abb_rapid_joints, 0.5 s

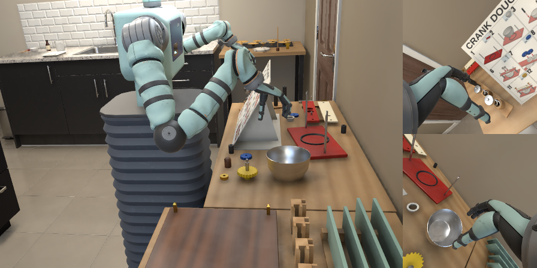R joints 13 31 -12 133 63 -117 65, 396 -211 217, 4 1 -100, 99 15 4, 62, tips 13 1 106, 20 74 105, 5 77 105. L joints -27 50 37 127 89 -89 29, 282 479 230, 0 0 -100, -100 0 0, 81, tips 13 10 103, 18 -89 104, 3 -89 105. Torso joints 371. Base. Camera 355 -1337 605, -15 92 -36, 99 13 -7
T_ROB_R: MoveAbsJ [13.2,31.1,-11.8,133.4,63.1,-116.7,65.3], vmax, fine, tool0;
T_ROB_R: g_MoveTo 61.8;
T_ROB_R: Set_thumb [12.7,1.3,106.3];
T_ROB_R: Set_index [19.8,73.9,105.5];
T_ROB_R: Set_middle [5.2,77.5,105.3];
T_ROB_L: MoveAbsJ [-27.2,50.4,36.9,126.9,89.4,-89.2,29.0], vmax, fine, tool0;
T_ROB_L: g_MoveTo 80.6;
T_ROB_L: Set_thumb [12.7,10.3,103.3];
T_ROB_L: Set_index [17.8,-89.0,104.3];
T_ROB_L: Set_middle [3.4,-89.4,105.3];
Set_torso [370.7];
Set_base [0.0,0.0,0.0];

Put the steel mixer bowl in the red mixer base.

T_ROB_R: MoveAbsJ [0.2,35.5,-11.1,125.3,56.4,-78.2,27.0], vmax, fine, tool0;
T_ROB_R: g_MoveTo 32.4;
T_ROB_R: Set_thumb [12.8,17.1,104.6];
T_ROB_R: Set_index [19.8,59.9,105.5];
T_ROB_R: Set_middle [5.2,60.8,105.4];
Set_base [-0.1,0.2,0.0];
